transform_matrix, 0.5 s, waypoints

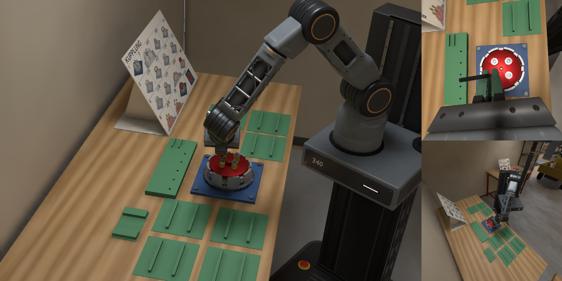R 357 -261 146, -52 -39 -76, -61 80 1, 5. Base. Camera 1421 600 1088, -63 -54 -56, -67 74 4
matrix: -0.605 -0.605 -0.517 0.357 -0.465 0.796 -0.387 -0.261 0.646 0.007 -0.763 0.146; gripper: 0.005
base: 0.000 0.000 0.000

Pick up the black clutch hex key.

matrix: -0.609 -0.598 -0.521 0.357 -0.460 0.801 -0.383 -0.259 0.646 0.007 -0.763 0.143; gripper: 0.000
